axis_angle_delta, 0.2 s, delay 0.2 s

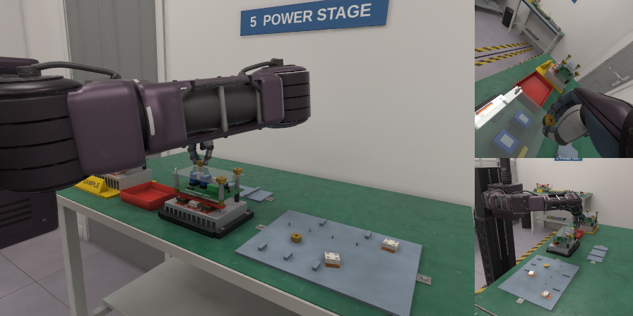R 521 37 125, 0 0 -100, -2 100 0, 14, tips 13 27 104, 19 54 105, 5 52 105, -8 35 48, -18 34 43. Base. Camera -59 -477 324, 80 55 -24, 57 -82 2

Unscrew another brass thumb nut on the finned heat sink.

position: -0.2 0.0 -0.1; rotation: 0.00 0.00 1.00 20.7; gripper: 0.0; thumb: 0.0 1.6 -0.6; index: -0.1 -1.0 -0.4; middle: 0.0 -0.8 -0.3; ring: 0.0 0.1 -0.1; little: 0.0 0.1 0.0
